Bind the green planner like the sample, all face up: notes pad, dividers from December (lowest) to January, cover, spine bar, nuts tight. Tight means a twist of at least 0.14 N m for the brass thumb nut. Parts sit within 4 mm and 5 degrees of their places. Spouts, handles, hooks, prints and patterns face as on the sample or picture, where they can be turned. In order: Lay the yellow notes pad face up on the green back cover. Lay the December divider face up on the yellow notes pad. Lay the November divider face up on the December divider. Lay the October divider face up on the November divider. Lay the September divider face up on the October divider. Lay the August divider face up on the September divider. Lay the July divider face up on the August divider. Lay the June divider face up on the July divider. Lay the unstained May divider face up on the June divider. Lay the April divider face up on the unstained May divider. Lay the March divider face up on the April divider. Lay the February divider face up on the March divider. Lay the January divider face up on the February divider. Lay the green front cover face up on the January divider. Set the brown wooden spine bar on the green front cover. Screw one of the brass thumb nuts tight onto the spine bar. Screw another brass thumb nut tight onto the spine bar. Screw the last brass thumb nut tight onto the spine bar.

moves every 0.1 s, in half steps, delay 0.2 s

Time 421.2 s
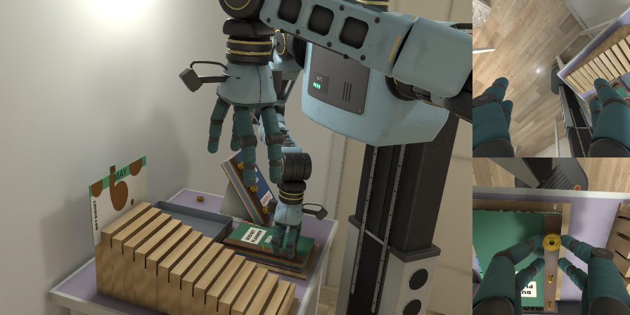C519 R539651509500600500465500406020t518483632i519519632m481516631r481483631e527580582 L504555403500600500461500592112t519566631i519434631m481434631r481566631e569518367

R518500515498634501500t500507497i500489495r500507497
R519500512498640501500t500508497i500487495m500495498r500505498e574490512
R522500509500642500500e579490507
R523500505500640500500
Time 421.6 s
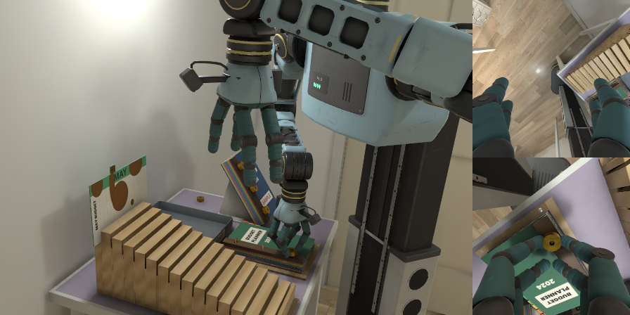C519 R542651511500600500413500450019t518484630i519519631m481509627r481491628e536579585 L504555403500600500460500592112t519566631i519434631m481434631r481566631e569518367

R520500502500624500500
R516500497501600502500
R509500495501564502500
R505500496
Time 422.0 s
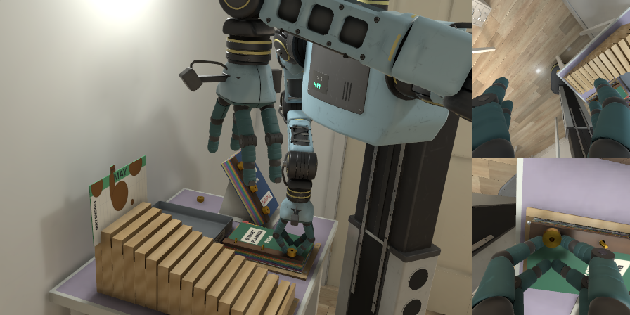C519 R545651512501600500404501527018t518484630i519518630m481508627r481492627e550577586 L504555404500600500461500592112t519566631i519434631m481434631r481566631e569518367

hold
hold
Rt501506498i499490497
Rt501508497i499487495m500496498r500504498
